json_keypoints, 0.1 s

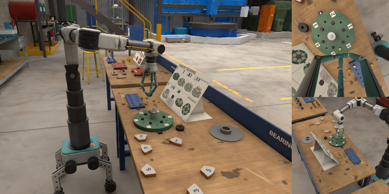R 449 -465 965, 0 1 -100, -48 88 1, 0, tips 0 -3 199, 5 4 199, -4 4 200. Base. Camera 66 -1620 1434, 28 89 -37, 96 -29 1
{"arm": {"points": [449.0, -465.7, 1085.4, 453.9, -473.4, 965.3, 444.3, -455.9, 965.5], "thumb": [0.0, -2.8, 199.1], "index": [5.2, 3.8, 199.2], "middle": [-4.3, 4.1, 199.8]}, "base": [0.0, 0.0, 0.000]}

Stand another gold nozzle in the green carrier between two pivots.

{"arm": {"points": [449.3, -465.8, 1099.3, 455.5, -476.7, 979.2, 442.4, -452.9, 979.4], "thumb": [0.0, 7.2, 195.1], "index": [-6.8, -4.2, 194.2], "middle": [8.7, -4.9, 193.8]}}
